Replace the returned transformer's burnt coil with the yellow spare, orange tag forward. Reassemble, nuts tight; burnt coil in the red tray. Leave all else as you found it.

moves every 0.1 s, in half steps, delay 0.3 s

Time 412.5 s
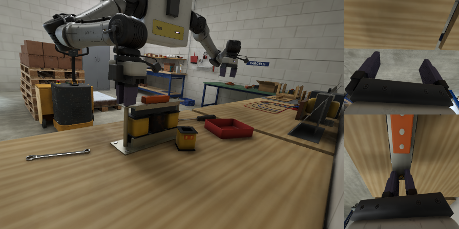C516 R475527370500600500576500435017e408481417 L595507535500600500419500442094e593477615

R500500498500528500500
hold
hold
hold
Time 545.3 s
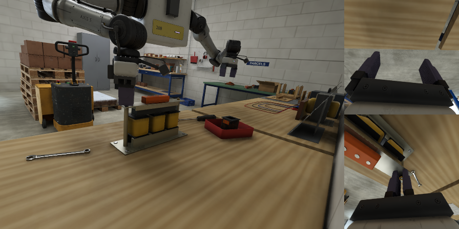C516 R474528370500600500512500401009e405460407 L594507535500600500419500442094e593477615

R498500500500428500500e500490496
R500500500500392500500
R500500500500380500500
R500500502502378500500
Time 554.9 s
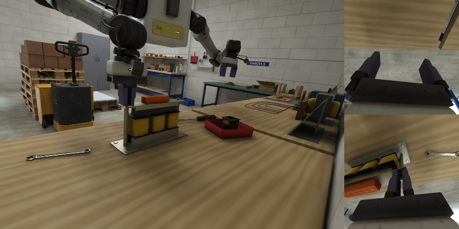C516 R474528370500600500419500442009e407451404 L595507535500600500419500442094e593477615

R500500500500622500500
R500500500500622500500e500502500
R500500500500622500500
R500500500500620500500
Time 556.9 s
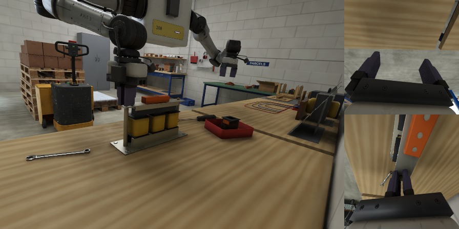C516 R474528370500600500589500455009e406458407 L595507535500600500419500442094e593477615

R500502500500572500500
R500502500500528500500
R500502500500506500500
hold
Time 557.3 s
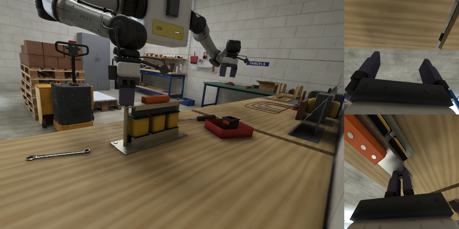C516 R474528370500600500524500403009e405460407 L595507535500600500419500442094e593477615

hold
R500502500500500500510
R500502500500500500508
hold
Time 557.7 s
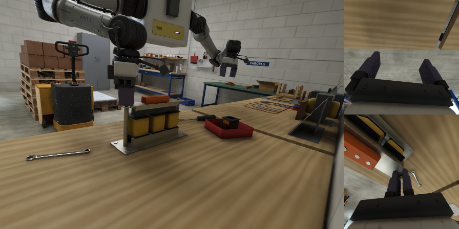C516 R474528370500600500512500401009e405460407 L595507535500600500419500442094e593477615

hold
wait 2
R502500502500490500500
R502500502500450500500e502490496
R500500502500408500500
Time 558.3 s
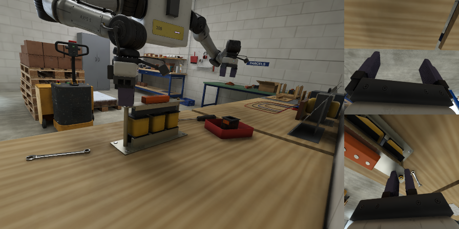C516 R474528370500600500511500401017e405460407 L595507535500600500419500442094e593477615

R500500500500386500500
R500502500500378500500
R500500500500378500500
R498500500500378500500e502488494
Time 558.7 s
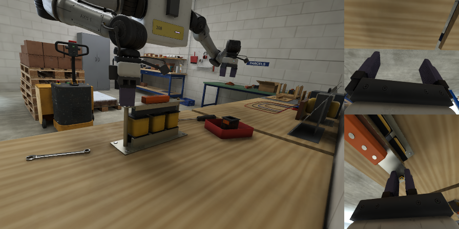C516 R475528370500600500543500410017e405458407 L595507535500600500419500442094e593477615

R500500498500380500500
R502500500500380500500
R502500500500378500500
R500500500500378500500
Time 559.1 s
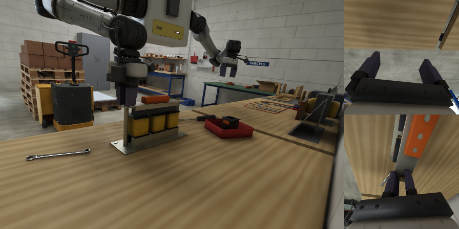C516 R474528370500600500597500476017e406457406 L595507535500600500419500442094e593477615

R498500500500378500500e500486496
R498500500500378500500
R502500500500378500500
R502500500500380500500
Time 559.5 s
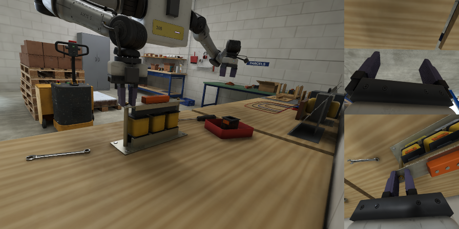C516 R475528370500600500581500558017e406456406 L595507535500600500419500442094e593477615

R500500500500378500500
R500500500500380500500
R500500500500378500500e502488496
R500500500500378500500
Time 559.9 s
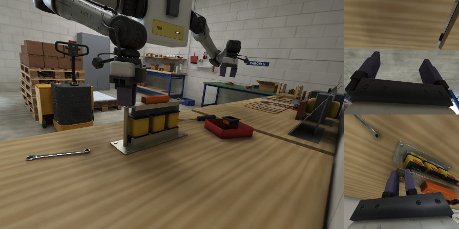C516 R475528370500600500507500600017e406454405 L595507535500600500419500442094e593477615

R500500500500378500500
R500500500500380500500
R500500500500380500500
R500500500500378500500e502490496
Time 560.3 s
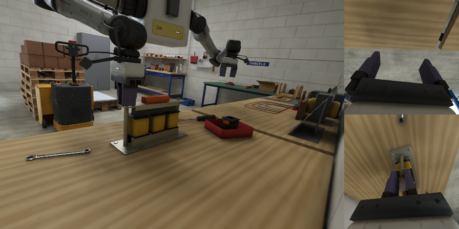C516 R474528370500600500436500577017e407452404 L595507535500600500419500442094e593477615

R500500500500378500500
R500500500500386500483
R500500500500428500500
R500498500500472500500
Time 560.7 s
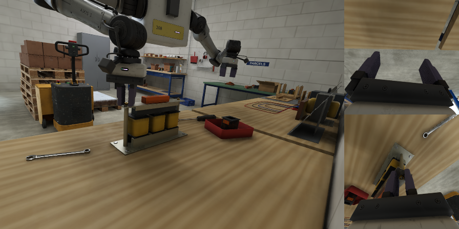C516 R474528370500600500400500490017e407451404 L595507535500600500419500442094e593477615

hold
R500500500
hold
R500500500500508500500
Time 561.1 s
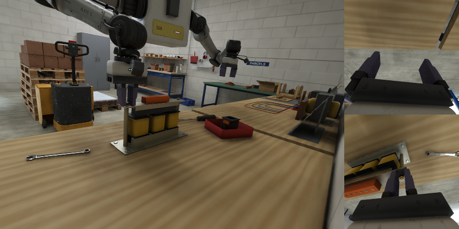C516 R474528370500600500420500440017e407451404 L595507535500600500419500442094e593477615

R500500500500548500500
R500500500500592500500
R500500500500616500500e500502500
R500500500500620500500
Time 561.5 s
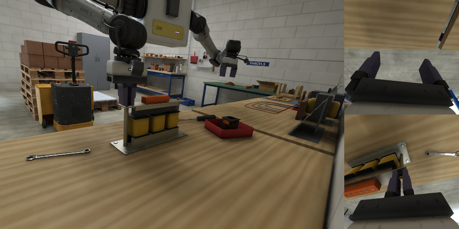C516 R474528370500600500420500441009e407451404 L595507535500600500419500442094e593477615

R500500500500620500500
R500500500500622500500
R500500500500622500500e500506502
R500502500500622500500
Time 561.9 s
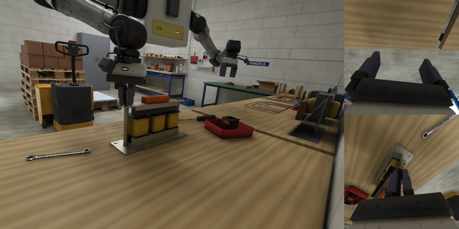C516 R474528370500600500401500512009e407451404 L595507535500600500419500442094e593477615

R500502500500622500500
R500502500500622500500e498504502
R500502500500622500500
R500502500500622500500
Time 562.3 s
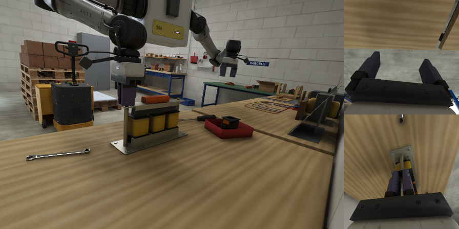C516 R474528370500600500445500584009e406453405 L595507535500600500419500442094e593477615

R500502500500620500500
R500502500500620500500e500506502
R500502500500622500500
R500502500500622500500
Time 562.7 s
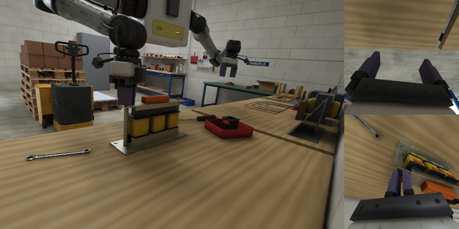C516 R474528370500600500530500596009e406454405 L595507535500600500419500442094e593477615

R500502502500620500500e500506502
R500502502500622500500
R500502502500622500500
R500502502500620500500
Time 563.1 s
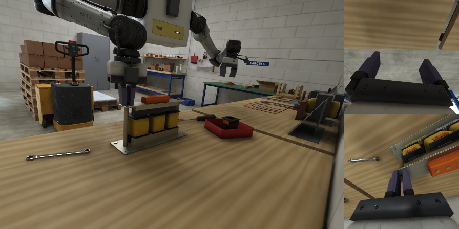C516 R474528370500600500592500539009e406456406 L595507535500600500419500442094e593477615

R500502502502620500500e500506502
R500502500502622500500
R500502500500622500500
R500502500500614500500
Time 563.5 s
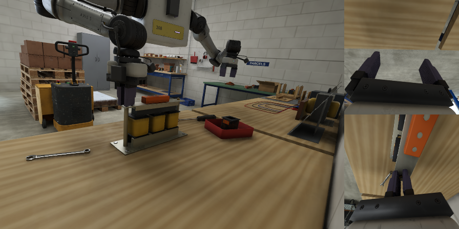C516 R474528370500600500589500455009e405458407 L595507535500600500419500442094e593477615

R500502500500572500500
R500502500500528500500
hold
hold
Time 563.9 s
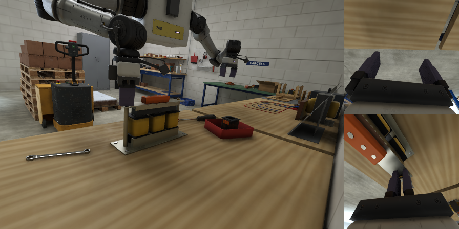C516 R474528370500600500524500403009e405460407 L595507535500600500419500442094e593477615

R500502500500498500510
R500502500500498500508
hold
hold
R500502498500492500500
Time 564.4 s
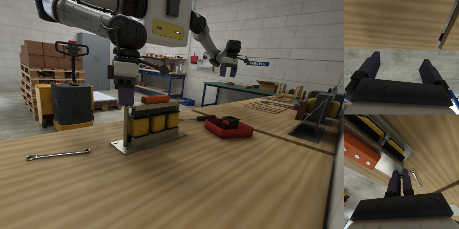C516 R474528370500600500512500401009e405460407 L595507535500600500419500442094e593477615

R500502498500452500500e502488494
R502500500500406500500
R504500502500382500500
R502500502500378500500
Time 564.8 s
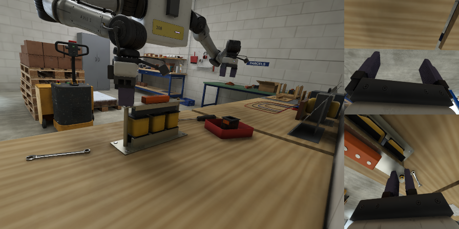C516 R474528370500600500514500401017e405460407 L595507535500600500419500442094e593477615

R500500500500378500500
R498500498500378500500
R500500500500378500500e500488496
R500500500500378500500
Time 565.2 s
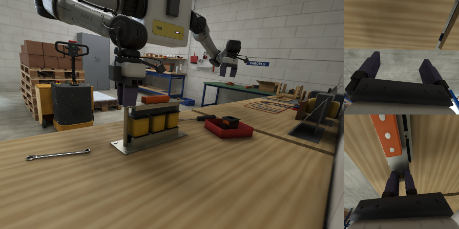C516 R475528370500600500577500436017e406458406 L595507535500600500419500442094e593477615

R500500500502378500500
R500500500502378500500
R500500500500378500500e502490496
R500500500500380500500
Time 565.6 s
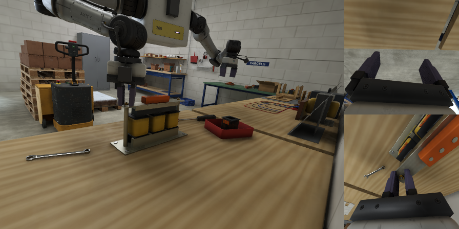C516 R475528370500600500598500519017e406456406 L595507535500600500419500442094e593477615

R500500500500380500500
R502500500500378500500
R500500500500378500500
R500500500500378500500e502488496
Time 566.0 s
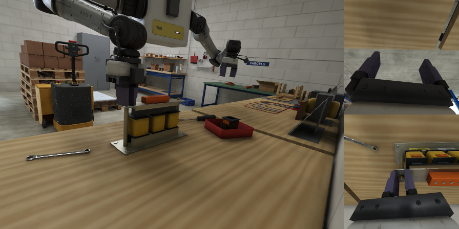C516 R474528370500600500549500587017e406454405 L595507535500600500419500442094e593477615

R500500500500378500500
R500500500500378500500
R500500500500378500500
R500500500500378500500
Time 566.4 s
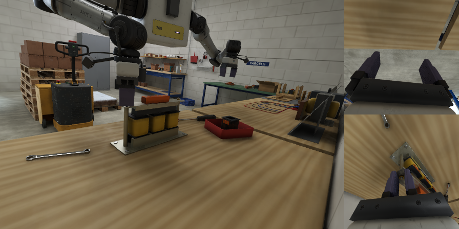C516 R474528370500600500464500593017e406453405 L595507535500600500419500442094e593477615

R500500500500380500500e502490496
R500500500500378500500
R500500500500378500500
R500500502502388500483
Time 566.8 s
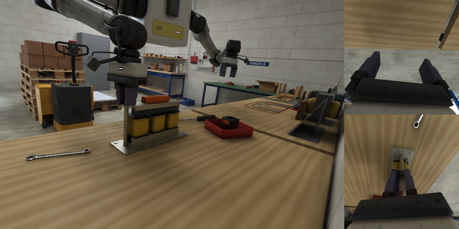C516 R475528370500600500406500533017e407452404 L595507535500600500419500442094e593477615

R500500500500428500500
R500500500500472500500
hold
R500500500500500500500
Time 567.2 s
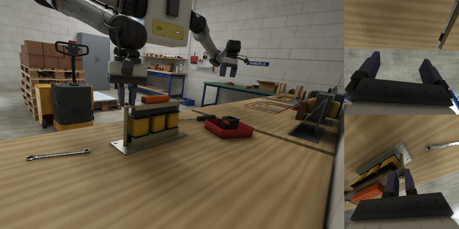C516 R474528370500600500413500450017e407451404 L595507535500600500419500442094e593477615

hold
R500500500500508500500
R500500500500548500500
R500500500500592500500e500500500
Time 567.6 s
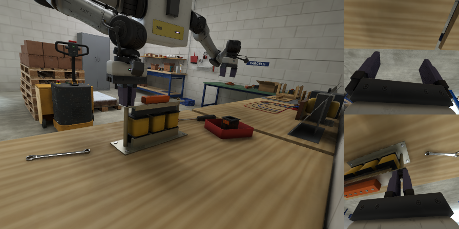C516 R474528370500600500420500440009e407451404 L595507535500600500419500442094e593477615

R500500500500616500500
R500500500500620500500
R500500500500622500500
R500500500500622500500e500502500
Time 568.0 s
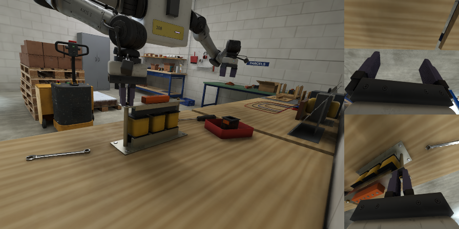C516 R474528370500600500405500469009e407451404 L595507535500600500419500442094e593477615

R500500500500622500500
R500500500500622500500
R500500500500622500500
R500500500500620500500
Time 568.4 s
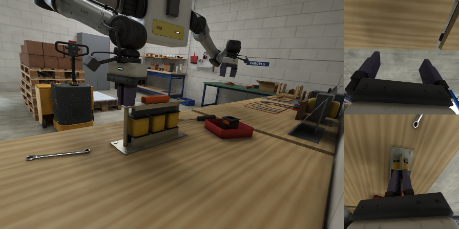C516 R474528370500600500415500553009e407452404 L595507535500600500419500442094e593477615

R500500500500622500500e498502502
R500500500500622500500
R500500500500620500500
R500500500500620500500
